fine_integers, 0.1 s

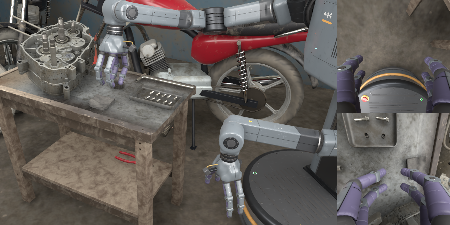R 774 -382 714, 17 17 -97, 69 69 24, 35, tips 22 -27 176, 22 27 176, -22 27 176, -22 -27 176. L 452 5 375, 0 0 -100, 0 -100 0, 151, tips 22 88 176, 22 -88 176, -22 -88 176, -22 88 176. Camera 943 741 1248, -29 -80 -52, -94 33 2
77389,-38167,71375,11574,28023,3339,3522,2220,-2749,17630,2211,2693,17607,-2211,2702,17641,-2211,-2699,17576,45227,463,37531,-31410,-7,4,15130,2211,8761,17588,2211,-8769,17584,-2211,-8769,17584,-2211,8770,17584

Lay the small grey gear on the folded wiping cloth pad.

76028,-40345,71419,11743,28468,1805,4313,2220,-3249,17630,2211,3193,17607,-2211,3203,17641,-2211,-3199,17576,45226,460,37530,-31414,-6,3,15130,2211,8762,17588,2211,-8770,17584,-2211,-8770,17584,-2211,8771,17584
